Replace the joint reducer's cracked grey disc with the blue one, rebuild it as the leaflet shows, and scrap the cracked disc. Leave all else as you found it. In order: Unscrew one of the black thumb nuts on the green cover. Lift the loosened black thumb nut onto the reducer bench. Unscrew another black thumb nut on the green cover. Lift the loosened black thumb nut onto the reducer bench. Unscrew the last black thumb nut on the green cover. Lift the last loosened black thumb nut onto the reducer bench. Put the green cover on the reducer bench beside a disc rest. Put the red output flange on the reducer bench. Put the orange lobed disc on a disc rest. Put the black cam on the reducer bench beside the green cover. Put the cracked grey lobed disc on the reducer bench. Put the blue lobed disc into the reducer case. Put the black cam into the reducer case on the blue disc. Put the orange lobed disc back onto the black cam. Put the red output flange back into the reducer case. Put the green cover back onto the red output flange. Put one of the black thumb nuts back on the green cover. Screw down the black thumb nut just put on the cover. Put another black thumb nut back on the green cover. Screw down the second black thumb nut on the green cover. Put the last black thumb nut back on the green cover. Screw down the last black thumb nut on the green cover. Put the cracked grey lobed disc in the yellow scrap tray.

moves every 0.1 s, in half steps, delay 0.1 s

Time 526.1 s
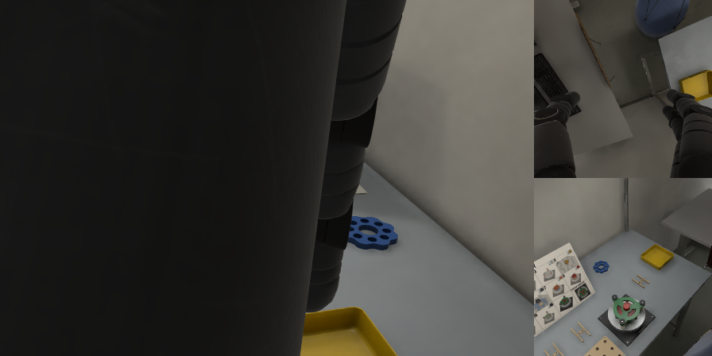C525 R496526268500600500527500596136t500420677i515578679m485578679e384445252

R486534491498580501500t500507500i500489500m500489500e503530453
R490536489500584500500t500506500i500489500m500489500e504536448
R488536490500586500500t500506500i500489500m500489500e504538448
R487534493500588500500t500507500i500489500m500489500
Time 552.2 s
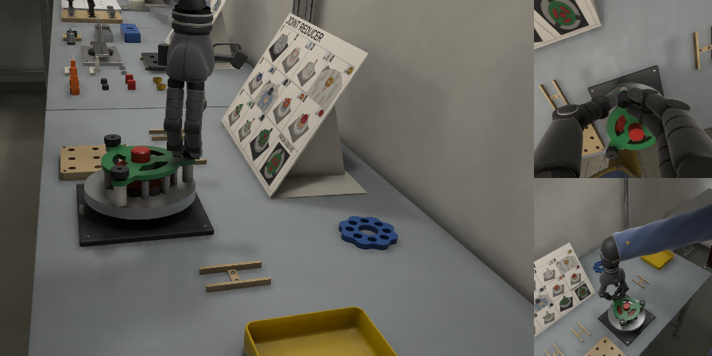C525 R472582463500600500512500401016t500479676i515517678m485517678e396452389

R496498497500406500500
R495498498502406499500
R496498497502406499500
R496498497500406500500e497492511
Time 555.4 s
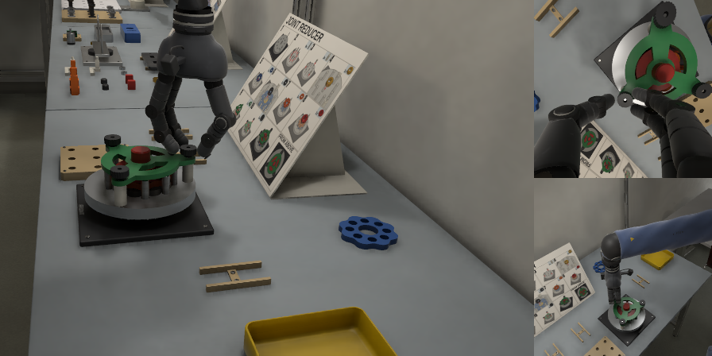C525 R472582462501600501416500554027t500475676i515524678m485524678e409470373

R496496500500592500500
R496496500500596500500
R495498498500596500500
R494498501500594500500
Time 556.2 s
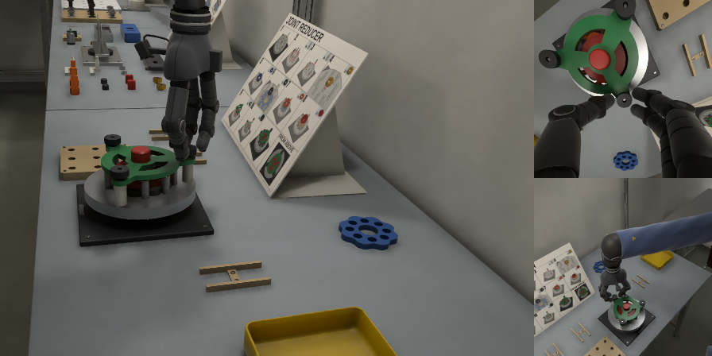C525 R471582462501600500543499590027t500475676i515524678m485524678e413477369

R495498503500594500500i500499500
R495496503500594500500t500505500i500495500m500496500
R496496502500594500500
R497498504500578500500t500505500i500495500m500496500
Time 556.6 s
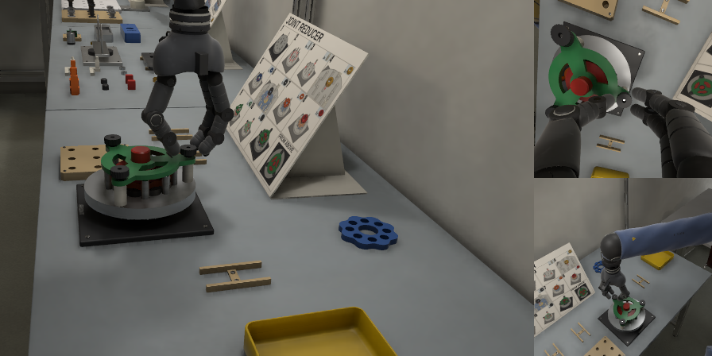C525 R471582462501600500592499538023t500477676i515522678m485523678e415479369

R497498504500540500500t500500501i500495500m500496500
R498496501500494500500t500499500i500495500m500496500e488484504
R497496499500448500500t500502499i500499500m500501500e478470509
R496496497500418500500t500506498i500498499m500499500
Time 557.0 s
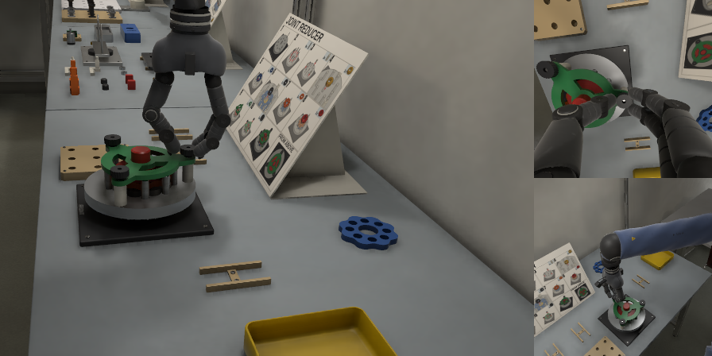C525 R471582462501600500597499522019t500477677i515517679m485519678e413476371

R498498496502408499500t500510497i500495498m500497499
R499498498502406499500t500511496i500492497m500493498
R500496500500404500500
R500496500500404500500i500491497
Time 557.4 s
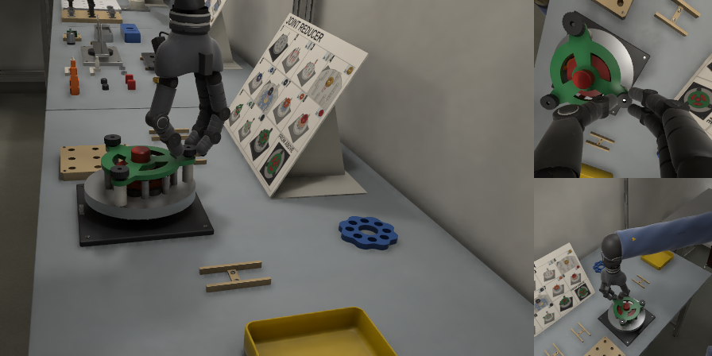C525 R471582462501600501560499580016t500480676i515518678m485519678e410473372

R500496500500408500500t500510497m500494498
R500496500499412498500
R500496500499412498500e499496503
R501496502502410499500
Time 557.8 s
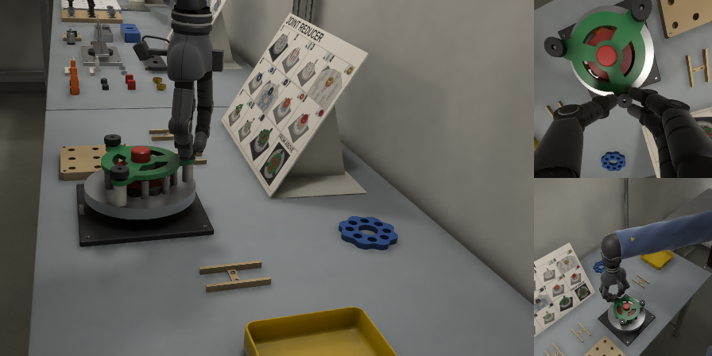C525 R472582462501600500494500600016t500480677i515518678m485518678e408470373

R501498502502406499500
R501496502500404500500
R501496502499404498500
R499498503499406498500
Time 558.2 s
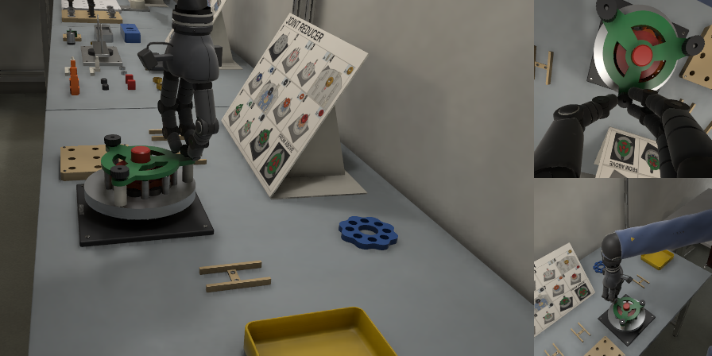C525 R472582462500600501430500571015t500480677i515518678m485518678e406466376

R499496503500406500500
R499496503500406500500
R499498503502404499500
R497498504502406499500
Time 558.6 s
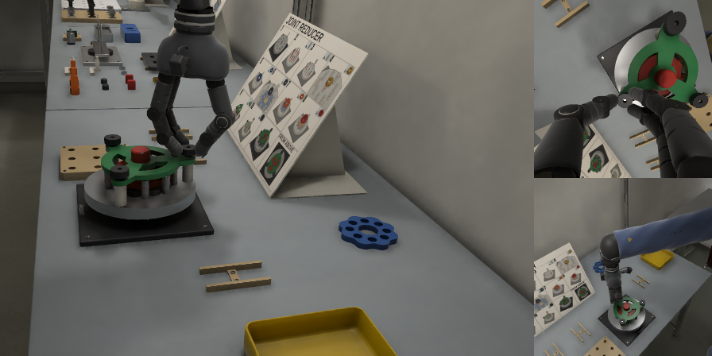C525 R472582462500600500400500507015t500481677i515518679m485519678e404462379

R497498504502404499500
R496498502500404500500
R496496502499406498500
R496498502501406497500
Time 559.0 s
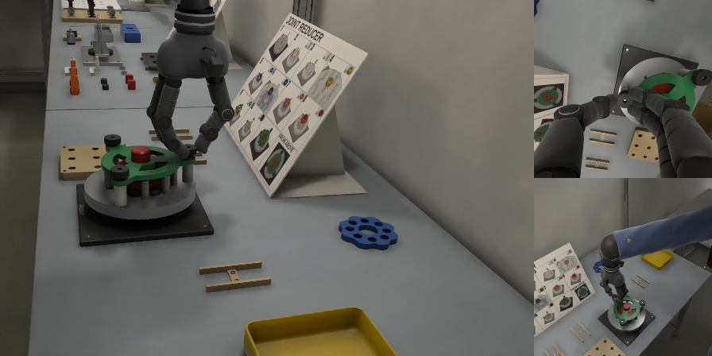C525 R472582463500600500421500438015t500481677i515518678m485519678e401457384

R496498500502406499500
R496498500500404500500
R496498500500406500500
R496498500500406500500
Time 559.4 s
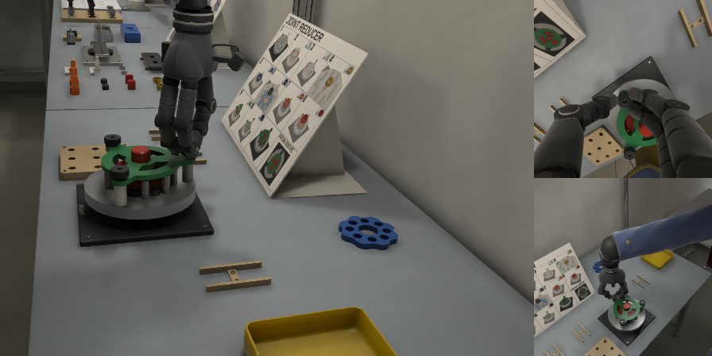C525 R472582463500600500482500402016t500481677i515518678m485519678e397453388

R495498498502406499500
R495498498502406499500
R495498498500406500500
R496498497500406500500
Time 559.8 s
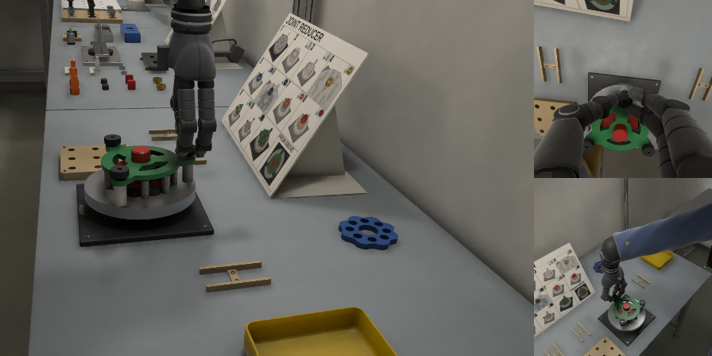C525 R471582463500600501552500415015t500480677i515518678m485518678e394449392

R496498497500406500500e492490515
R496498497500412500500t500507497i500492497m500495498e499498503
R497498499500444500500t500503499i500497499m500498499e508508489
R497498499500480500500t500499500i500501500m500501500e515514481
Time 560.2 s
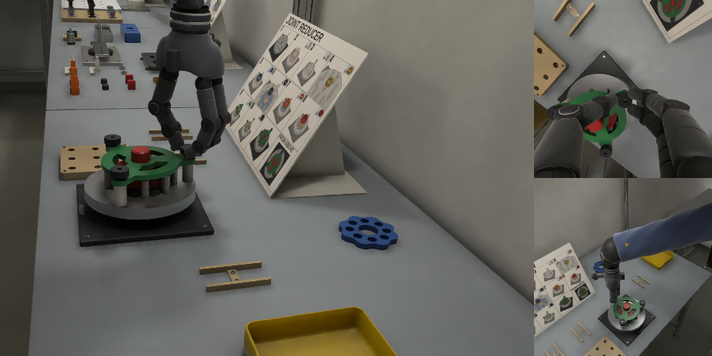C525 R471582463500600500594500466016t500480677i515518678m485518678e392447393

Rt500498500i500502500m500502500
Rt500497500i500503500m500504500
Rt500496500i500504500m500505500
Ri500506500m500505501
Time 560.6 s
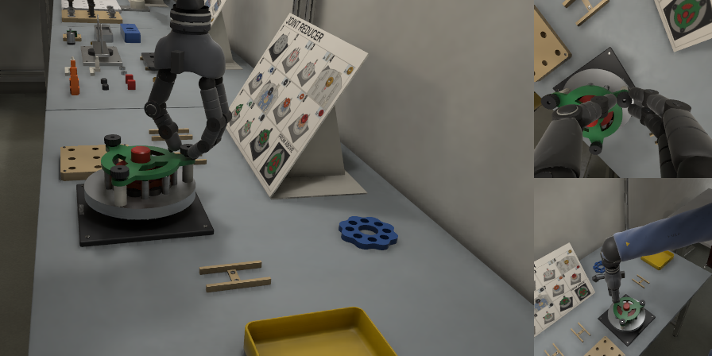C525 R471582462500600500595500469021t500477677i515520678m485521678e393448392

Ri500504500m500502501
Ri500502500
hold
R497496504
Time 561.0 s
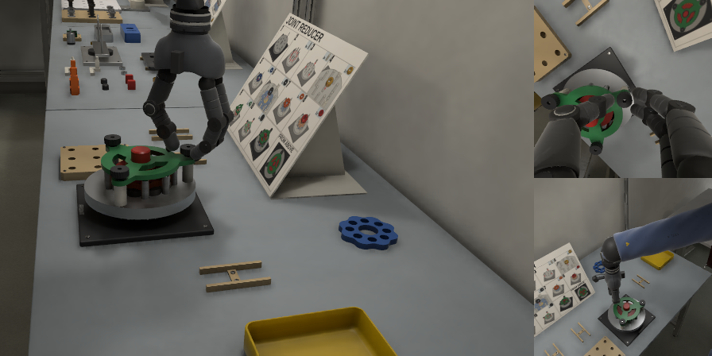C525 R471582462500600500595500469028t500474677i515525678m485524678e393448392

hold
hold
R497498499
hold
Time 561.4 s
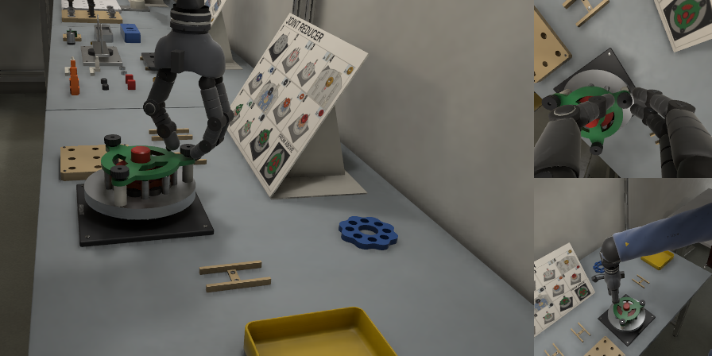C525 R471582463500600500595500469028t500474677i515525678m485524679e393448392

R498496501500518500500
R498496501500556500500
R498496501500586500500
R501496502499594498500
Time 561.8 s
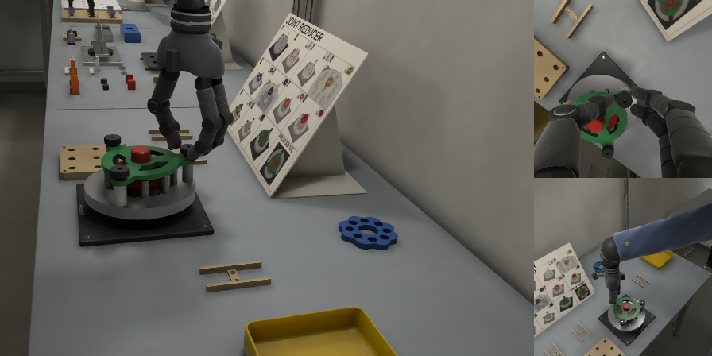C525 R471582463500600501577500436028t500474677i515525678m485524679e395451389

R499496503499594498500
R499498503500594500500
R499498503500594500500
R498498501500594500500
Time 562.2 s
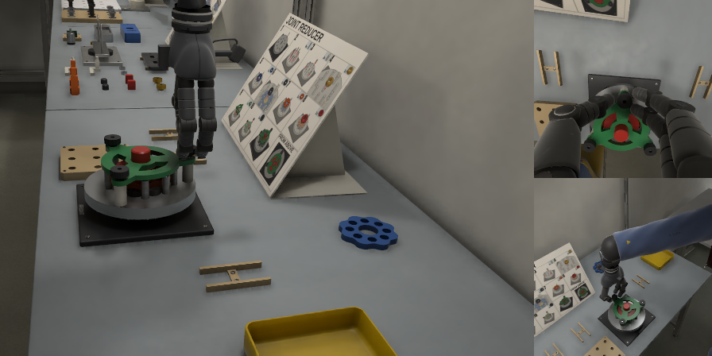C525 R472582463501600501515501401028t500474677i515525678m485524679e399455385

R498498501500594500500
R500498500500594500500
R500496500498596501500
R500496500498594501500
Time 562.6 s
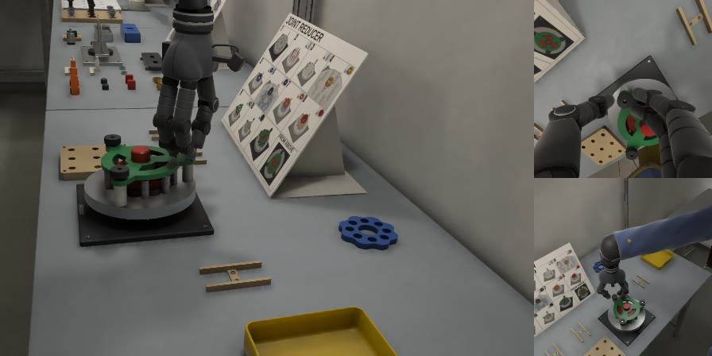C525 R472582463500600501446501416028t500474677i515525678m485524679e402460381

R500498500500594500500
R497496499500594500500
R496496497500594500500
R497496499500594500500
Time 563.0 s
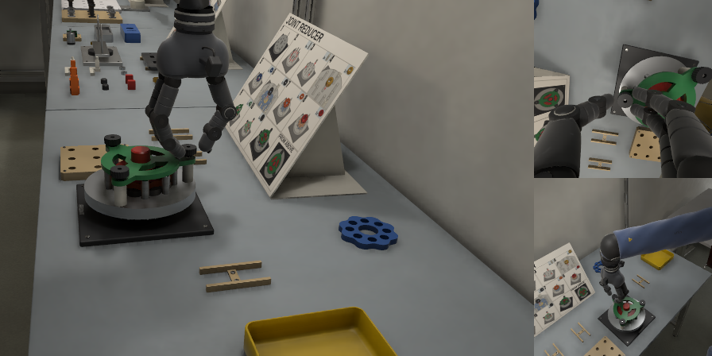C525 R472582462500600501404501473028t500474677i515525678m485524679e405465377

R497498499500594500500
R497498499498594501500
R497496499498594501500
R497496499500594500500
